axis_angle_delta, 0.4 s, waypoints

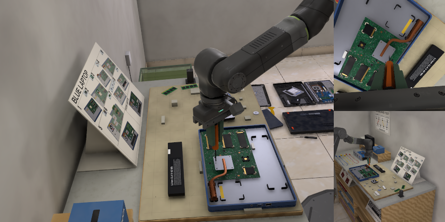R 485 446 131, 0 0 -100, 45 89 0, 17. Base. Camera 226 1138 724, 42 -72 -55, -89 -44 -10

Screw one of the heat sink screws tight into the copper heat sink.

position: 0.0 0.0 0.0; rotation: 0.00 0.00 1.00 52.1; gripper: 0.0
base: 0.0 0.0 0.0
